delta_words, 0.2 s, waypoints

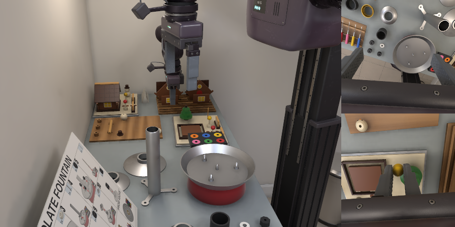R 5 547 1257, 0 100 0, -10 0 100, 16. L 20 239 688, 0 100 0, -36 0 93, 110. Base. Camera 665, 0 43 90, 100 0 0

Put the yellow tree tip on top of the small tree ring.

R right 36 up 5 away 22 tipaway 0 close 5 L right 0 tipaway 0 B500500500
